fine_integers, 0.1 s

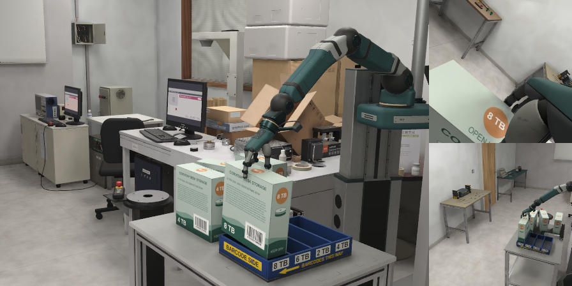R 347 -658 307, 1 0 -100, 37 -93 0, 49, tips 15 3 125, 15 90 125, 6 45 63. Base. Camera 1796 -1134 696, -96 22 -19, 23 97 1
34746,-65844,30693,-30841,-5936,-114,4942,1531,314,12476,1451,9012,12541,647,4499,6280,0,0,0

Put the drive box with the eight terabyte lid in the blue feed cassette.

34760,-65752,30439,-30863,-5935,-120,3423,1756,4527,11767,1821,4730,11745,647,4501,6272,1,0,-2
